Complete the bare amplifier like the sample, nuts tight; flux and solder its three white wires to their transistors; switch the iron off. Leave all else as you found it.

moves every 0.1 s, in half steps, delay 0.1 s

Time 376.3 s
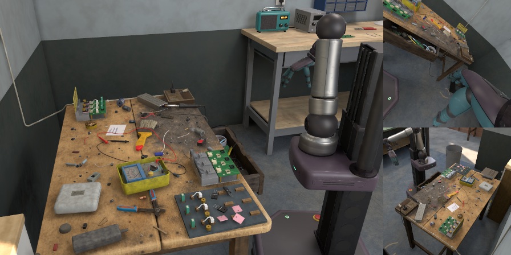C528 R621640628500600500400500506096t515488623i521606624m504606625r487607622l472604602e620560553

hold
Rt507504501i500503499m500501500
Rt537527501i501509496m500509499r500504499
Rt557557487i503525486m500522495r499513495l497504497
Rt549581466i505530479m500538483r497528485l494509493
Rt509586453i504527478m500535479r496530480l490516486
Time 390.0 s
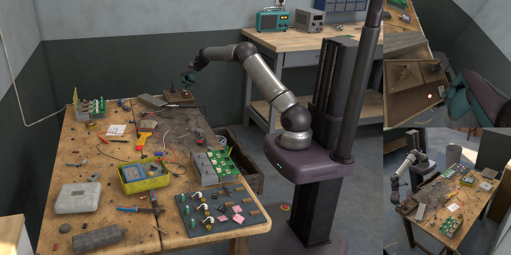C528 R491667692499600500418499558000t521543580i518545623m506544574r490540566l478539560e554595602

R501450498i498509503
R501430498i499504501
R501428498i500498499
R501434498i501496499
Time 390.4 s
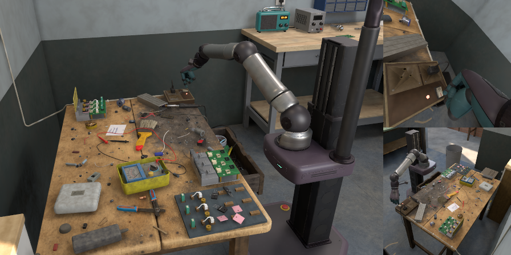C528 R491660692500600500418500557000t521544580i517551625m506544574r490540566l478539560e555593601

R501450498
R503464500
R503478500
hold
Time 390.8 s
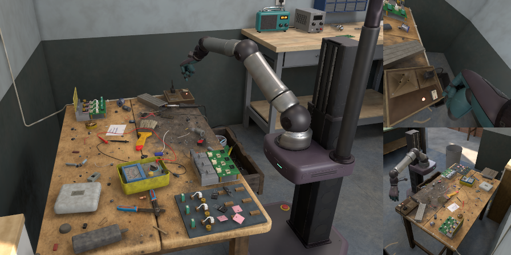C528 R491653692500600500418500557000t521544580i517548625m506544574r490540566l478539560e555592600

R501494498
hold
hold
Rt500501502i499503501
Rt499498518i498517504
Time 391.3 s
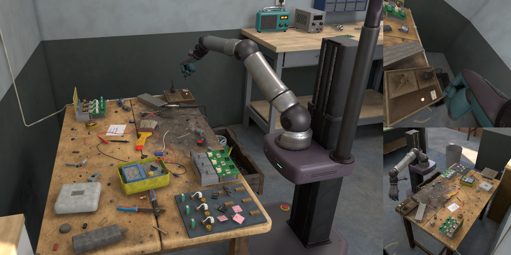C528 R491652692500600500418500558000t521544580i517548625m506544574r490540566l478539560e555592600

Rt497481538i497537503
Rt495458540i498548499l501500500
Rt496449523i500541495
Rt498465506
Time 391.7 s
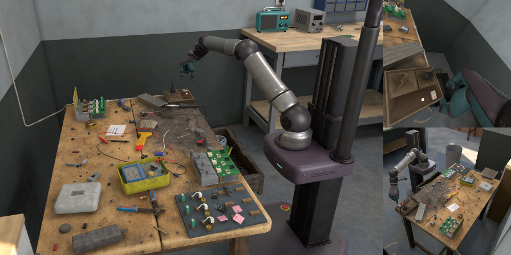C528 R491652692500600500418500558036t517516623i515590628m506544574r490540566l478539560e555592600

Rt499481498
hold
Ri500504499
hold
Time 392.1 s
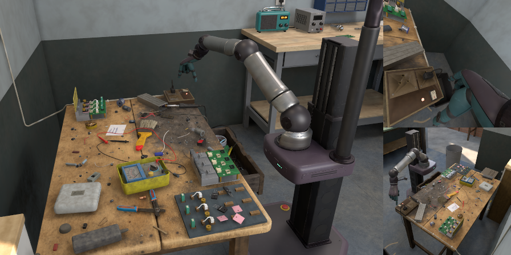C528 R491652692500600500418500558070t515488623i515602625m506544574r490540566l479539560e555592600

hold
R501488498t500513501i500491501
R503476497t500517502i500489502
R506456492500496503500t500515501i500485501
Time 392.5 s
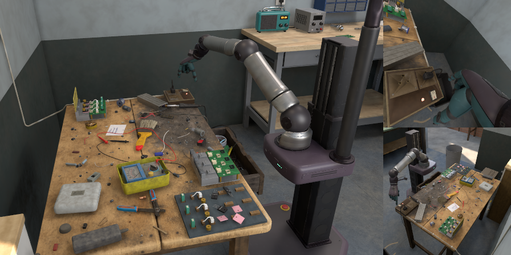C528 R491651692500600500418500558057t515499624i515597625m506544574r490540566l479539560e555592600

R510438485502492504500t500512500i500487500
R520422470504482511500t500511500i500489500
R530416452505470515500t500512500i500489500
R546418431507456522500t500511500i500488500
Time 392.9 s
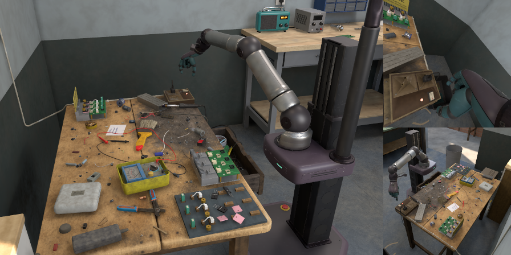C528 R492642690497600501415497553037t515512625i515583626m506544574r490540566l479539560e557589599

R557424415509444529500t500509500i500488500e594420457
R563430401511436533500t500509500i500488500
R567434394511432536500t500509500i500489500
R568436392513430537500t500506500i500494500
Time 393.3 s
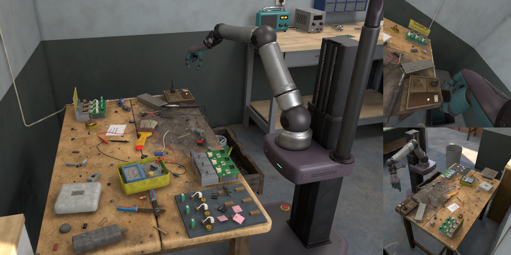C528 R500631677482598503405482527017t515524625i515568626m506544574r490540566l479539560e571577593

R569438391513428537500t500505500i500496500
R568438392513428537500t500503499i500495499
R568440392512428539500t500511497i501488497m500500498r500500498l500501498
R570440394512428539500t500501500i500501500m500499500r500500499l500501500
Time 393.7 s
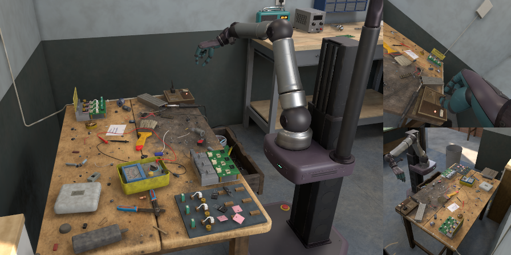C528 R509621661463593500408463489007t515530624i516561625m506544574r490540566l479539560e584570588

R570440394510428538500m500500501r500500501
R568440395511428536500m500500501r500500501l501500501
R566442398511430536500
R559446409510434532500
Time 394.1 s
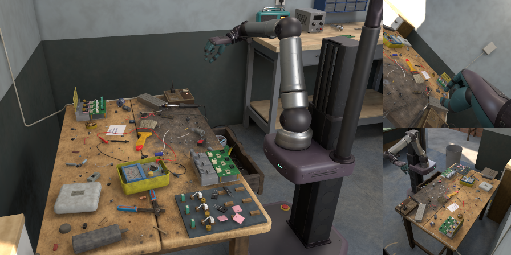C528 R520610642446583487431447451007t515531625i516563625m506544574r490540566l479539560e593567584

R552454421508444528500
R539464439505456522500
R529476457503468515500
R518486473
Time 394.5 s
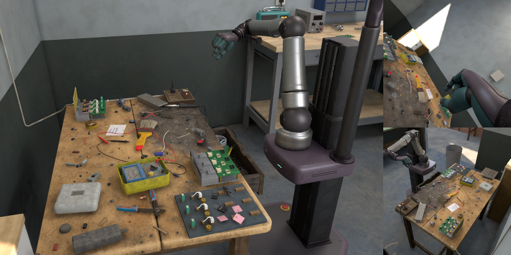C528 R527604631440576475454442433008t515531625i516563626m506544574r490540566l479539560e595566583

hold
hold
R501498498500498500500
hold
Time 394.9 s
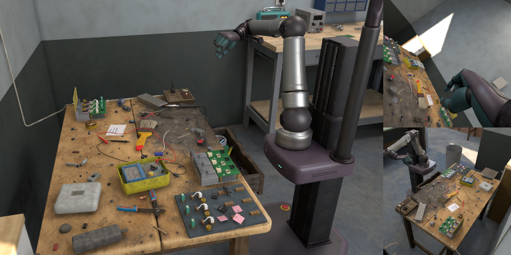C528 R528603630440575473457441431008t515531625i516563626m506544574r490540566l479539560e595566583

hold
R500500497
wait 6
R498500499
hold
hold
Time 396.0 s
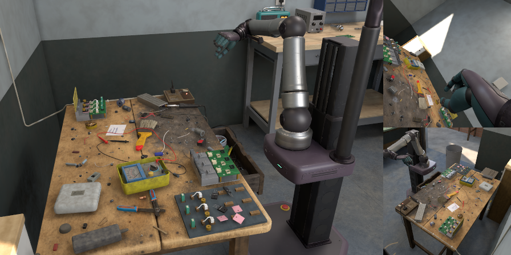C528 R528603630440575473458441431008t515531625i516563626m506544574r490540566l479539560e595566583

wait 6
R501496498
R501490498e498490499
R501478498e498478499
R501466498e498464499
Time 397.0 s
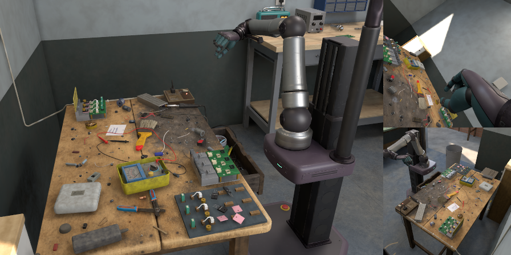C528 R528602630440575473458441431008t515531625i516563626m506544574r490540566l479539560e595565583

R501452498e500452500
R501440498e501444498
R500428497e501440498
R500430497e501440498
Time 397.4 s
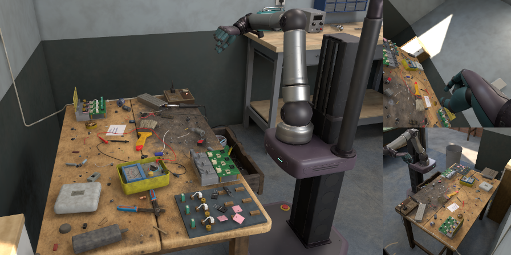C528 R528595630440575473458441431008t515531625i516563626m506544574r490540566l479539560e595560583

R500434497e500440500
R501440498e500440500
R501440498e500440500
R501438498e500440500
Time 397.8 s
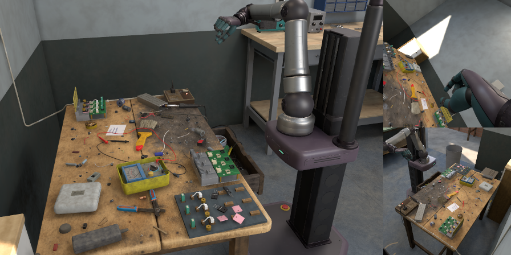C528 R528585630440575473458441431008t515531625i516563626m506544574r490540566l479539560e595550583

R501438498e500440500
R498436499e500440500
R498440499e500440500
R500440497e500440500
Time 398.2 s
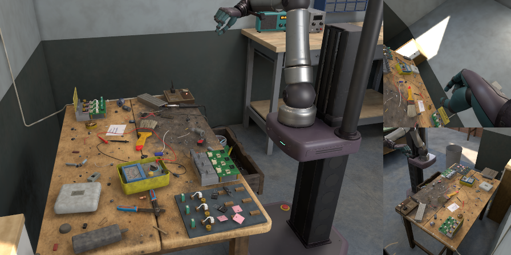C528 R528575630440575473458441431008t515531625i516563626m506544574r490540566l479539560e595541583

R501440498e500440500
R501440498e500440500
R501440498e500440500
R501440498e500440500
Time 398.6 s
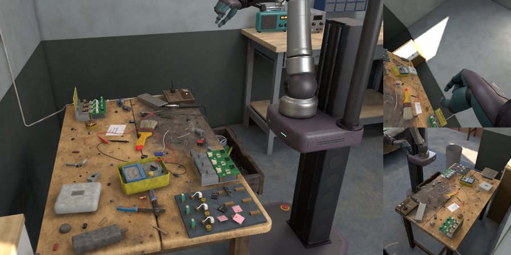C528 R528565630440575473458441431008t515531625i516563626m506544574r490540566l479539560e595530583

R500440497e500440500
R500440497e500440500
R500442497e500440500
R501442498e500440500
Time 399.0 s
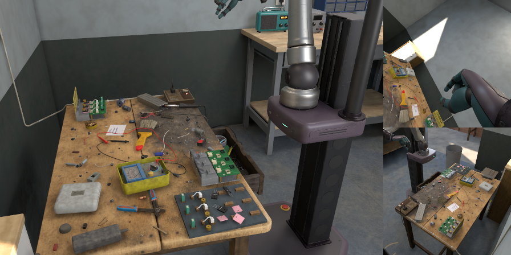C528 R528556630440575473458441431008t515531625i516563626m506544574r490540566l479539560e595520583

R501446498e500440500
R501456498e499444502
R500468497e499460502
hold
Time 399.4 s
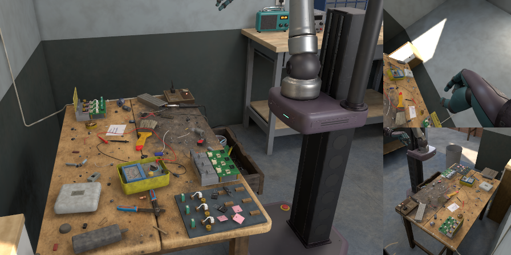C528 R528549630440575473458441431008t515531625i516563626m506544574r490540566l479539560e595514583

hold
hold
hold
B498503500
R501498498 B493512500
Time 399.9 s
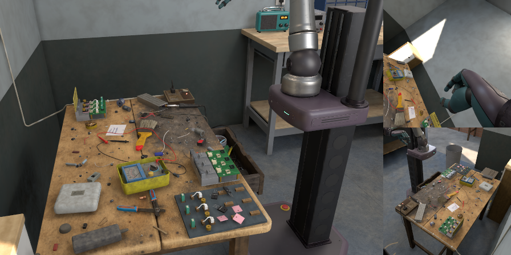C528 R528548630440575473458441431008t515531625i516563626m506544574r490540566l479539560e595511583

B485525500
B477538500
B471548500
B468553500
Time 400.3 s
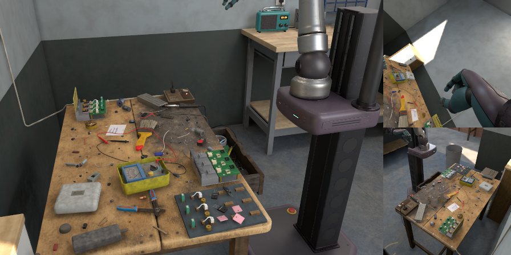C528 R536548621440575473458441431008t515531625i516563626m506544574r490540566l479539560e602511576

B466555500
B467554500
B469551500
B474543500
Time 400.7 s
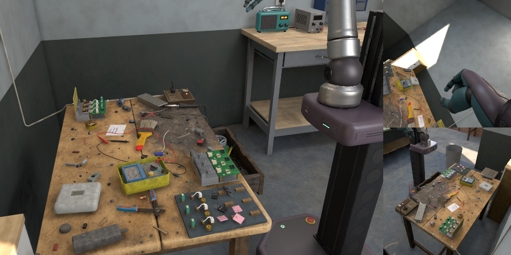C528 R556548603440575473458441431008t515531625i516563626m506544574r490540566l479539560e621511558

B480533500
B488520500
R495502503500500500500 B495508500
hold
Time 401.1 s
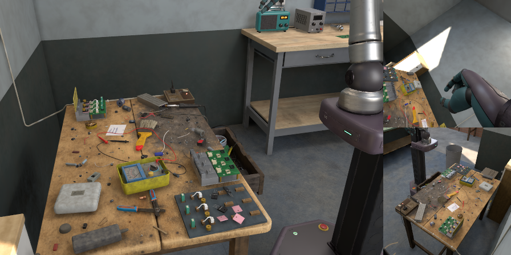C528 R567547592440575473458441431008t515531625i516563626m506544574r490540566l479539560e633511546

hold
hold
hold
hold
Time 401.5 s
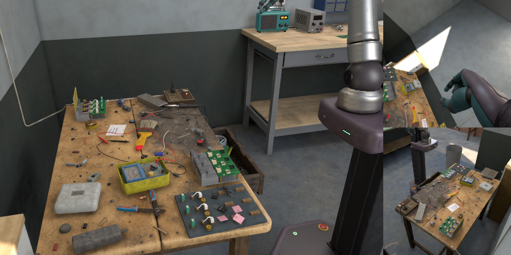C528 R566548593440575473458441431008t515531625i516563626m506544574r490540566l479539560e633511547

R500500497
R494504498498500499500
R485510493497502495500
R474520491493502489500
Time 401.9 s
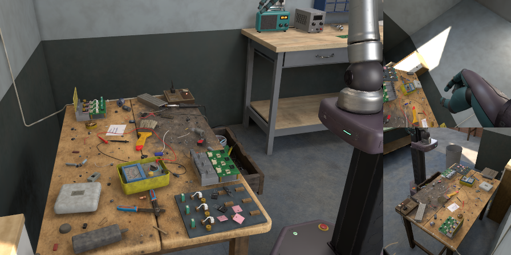C528 R565548593440575472457441431008t515531625i516563626m506544574r490540566l479539560e633511547

R460530485493504484500
R449540480490506478500
R438550474488508474500
R428560465485508469500
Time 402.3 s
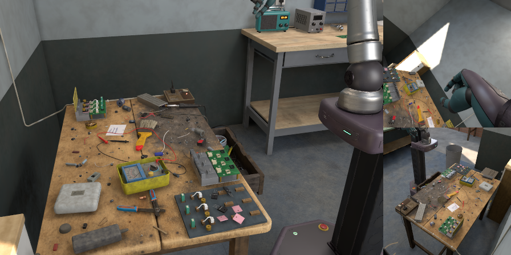C528 R558554590447580470450443436008t515531625i516563626m506544574r490540566l479539560e630511547

R419570457484510463500e456504496
R411580448485512459500e450504494
R406590438486514454500e444504489
R403598428488516450500e442504488
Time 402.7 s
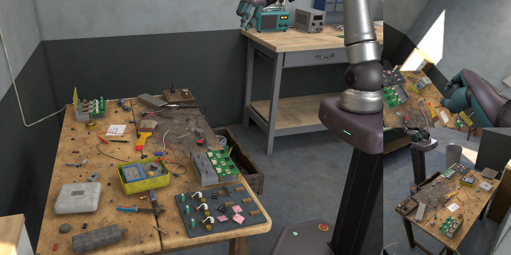C528 R547564584461585466437448442008t515531625i516563626m506544574r490540566l479539560e625512547

R404606418489516448500e441504483
R406612407493518447500e437504478
R409618397496520446500e434506473
R414622388501522446500e433506464
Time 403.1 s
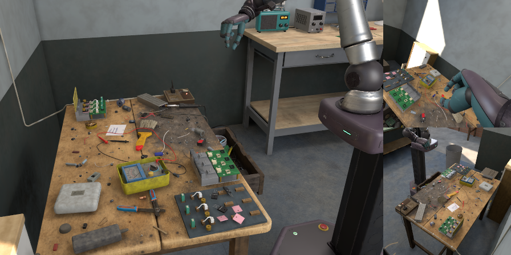C528 R531583570486592463418468453008t515531625i516563626m506544574r490540566l479539560e614513544

R424626380506522447500e433506459
R432626373510524448500e434506451
R440624370515524452500e433506446
R450622368518524457500e437508438
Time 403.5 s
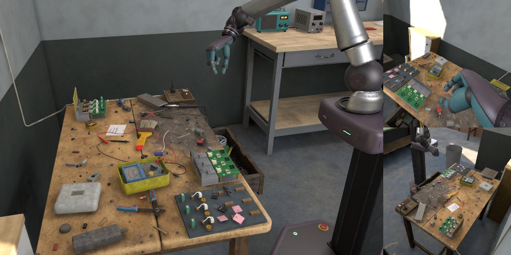C528 R522601554506594465408491461008t515531625i516563626m506544574r490540566l479539560e606514540

R460616366523524464500e441508431
R470612366526522470500
R478604368528522476500
R486596372530520483500
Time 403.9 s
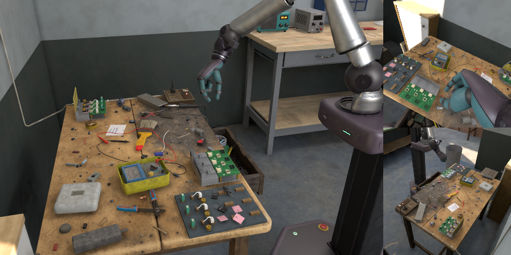C528 R515619533521594474405514473008t515531625i516563626m506544574r490540566l479539560e596515530

R490588376529518491500
R495578380528516498500
R498568382526514504500
R502558386525512508500
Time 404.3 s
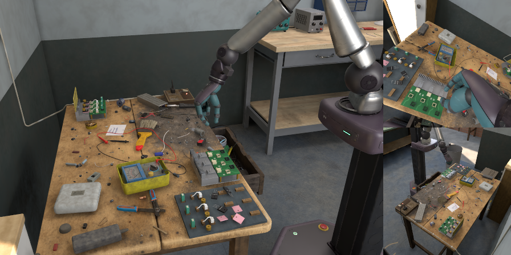C528 R514633515525596486404523486008t515531625i516563626m506544574r490540566l479539560e589516517

R504550390521508513500
R507542396518506516500e494508421
R509534400514504517500
R511526407510502519500
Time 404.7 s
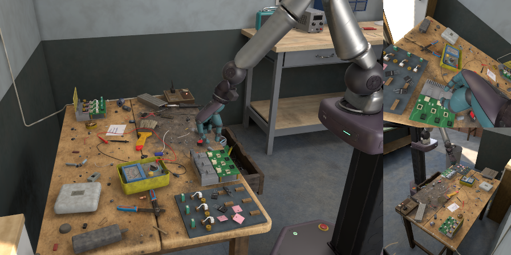C528 R514642496518598497402518493008t515531625i516563626m506544574r490540566l479539560e587518501

R513522411507500519500
R513516419504500520500
R514512428503498518500
R514508438500498516500
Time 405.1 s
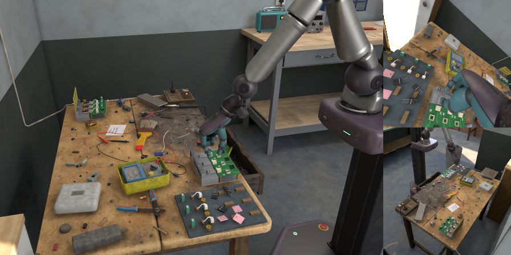C528 R515646483508600500400508494008t515531625i516563626m506544574r490540566l479539560e588519491

R514504446500496513500e510504464
R514504456499498510500
R510502467499498507500
R505500478499498507500
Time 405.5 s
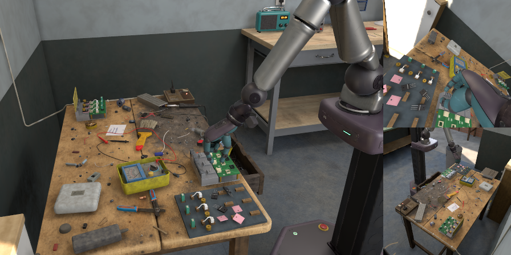C528 R517646476502600500400502493008t515531625i516563626m506544574r490540566l479539560e590519487

R503500490
hold
hold
R502498501
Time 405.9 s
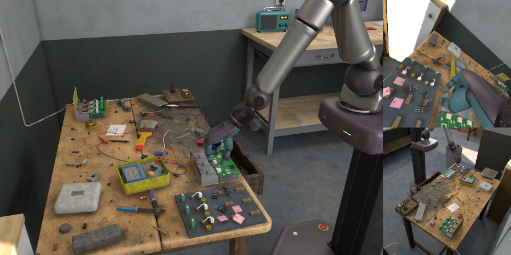C528 R517647474500600500400500492008t515531625i516563626m506544574r490540566l479539560e590520485

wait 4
R502498504
R502498507
hold
hold
hold
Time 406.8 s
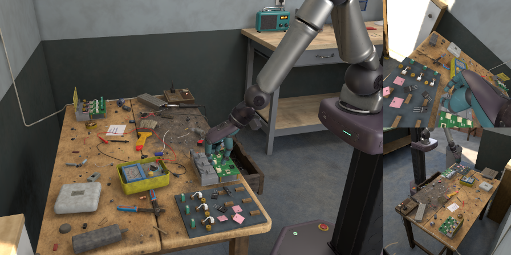C528 R517646474500600500400500492008t515531625i516563626m506544574r490540566l479539560e590519485

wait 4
R507500495497498500500t500502500i500499500
R513504485496494499500
R523510470490490499500
R533518455486484498500
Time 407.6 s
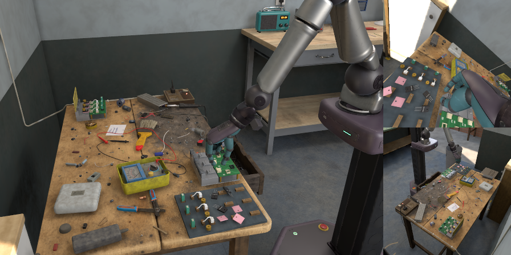C528 R518647472500600498401500489005t515532625i516562626m506544574r490540566l479539560e589519487

R545530438480478496500
R551540428477474496500
R551548425475474495500
R546552431477476496500
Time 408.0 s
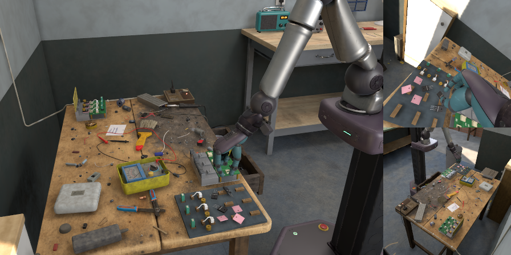C528 R525652463502599490402500479005t515532625i516562626m506544574r490540566l479539560e585521495

R537556447481482497500
R528556464487488497500
R518550479
R509542489496496499500
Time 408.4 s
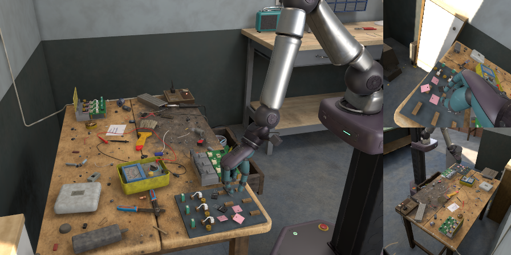C528 R530661454506598481405500470005t515532625i516562626m506544574r490540566l479539560e573530502

R505530497
R503520500
R502510501
hold
